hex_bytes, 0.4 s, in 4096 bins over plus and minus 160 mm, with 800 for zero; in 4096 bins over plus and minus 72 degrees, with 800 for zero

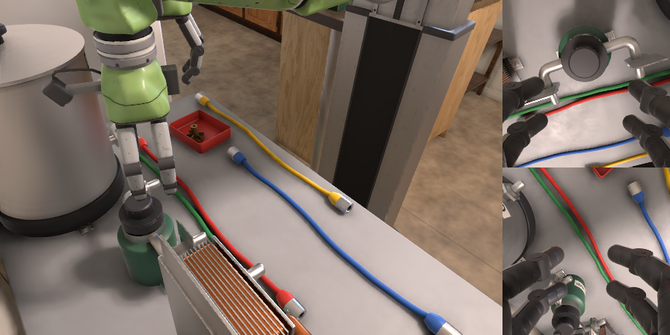R -130 264 554, 0 100 0, 99 0 13, 37, tips 18 -26 147, 18 27 147, -18 27 147, -18 -26 146. L -129 311 369, -1 100 0, -30 0 95, 72, tips 19 44 146, 18 -44 147, -18 -44 146, -18 44 146. Base. Camera 1275, 1 65 76, 100 -1 0

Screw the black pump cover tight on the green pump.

8028067FD800800800B4380080080080080080080080080080080080047187765B8008008006D3800800800800800800800800800800800800800800800
